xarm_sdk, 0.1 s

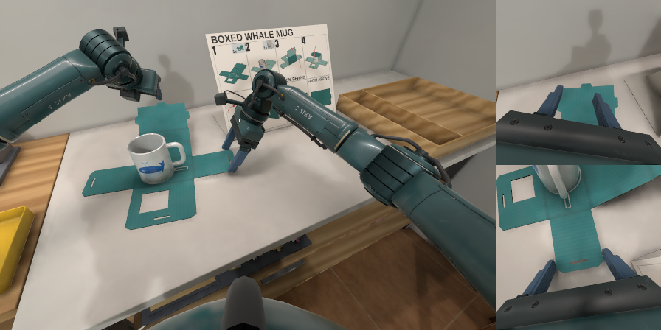R 554 42 20, -10 47 -88, 97 23 1, 88. L 681 272 142, 75 13 -65, 1 -98 -19, 57. Base. Camera 113 -1 381, 74 -1 -67, -1 -100 0
right.set_servo_cartesian([553.9, 42.4, 19.9, 179.6, -29.0, 103.3])
right.set_gripper_position(678)
left.set_servo_cartesian([681.0, 272.2, 142.1, -163.7, -47.1, -11.5])
left.set_gripper_position(437)
base.move(0.0, 0.0, 0.0)

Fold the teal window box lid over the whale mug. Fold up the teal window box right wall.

right.set_servo_cartesian([540.9, 34.6, 20.9, 180.2, -29.1, 102.5])
right.set_gripper_position(592)
left.set_servo_cartesian([695.3, 291.9, 130.2, -167.2, -40.0, -13.6])
left.set_gripper_position(321)
base.move(-0.1, -0.3, 0.0)
